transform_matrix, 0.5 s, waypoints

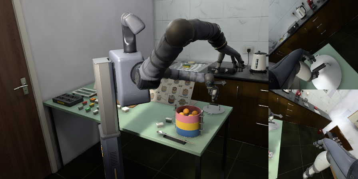R 463 -270 464, 0 0 -100, 100 0 0, 96, tips 15 -12 123, 21 106 124, 4 106 125, -13 107 122, -28 104 102. L 731 199 90, 0 0 -100, -78 -62 0, 32, tips 15 -23 124, 24 -70 125, 6 -70 125, -10 -40 66, -21 -39 60. Base. Camera -227 -1161 764, 22 92 -33, 96 -26 -7
right matrix: 0.000 1.000 0.000 0.463 1.000 0.000 0.000 -0.270 0.000 0.000 -1.000 0.464; gripper: 0.096; thumb: 0.015 -0.012 0.123; index: 0.021 0.106 0.124; middle: 0.004 0.106 0.125; ring: -0.013 0.107 0.122; little: -0.028 0.104 0.102
left matrix: 0.620 -0.784 0.002 0.731 -0.784 -0.620 0.001 0.199 0.001 -0.002 -1.000 0.090; gripper: 0.032; thumb: 0.015 -0.023 0.124; index: 0.024 -0.070 0.125; middle: 0.006 -0.070 0.125; ring: -0.010 -0.040 0.066; little: -0.021 -0.039 0.060
base: 0.000 0.000 0.000

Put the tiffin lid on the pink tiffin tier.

left matrix: 0.620 -0.784 0.002 0.731 -0.784 -0.620 0.001 0.199 0.001 -0.002 -1.000 0.056; gripper: 0.018; thumb: 0.015 -0.030 0.124; index: 0.024 -0.062 0.125; middle: 0.006 -0.062 0.125
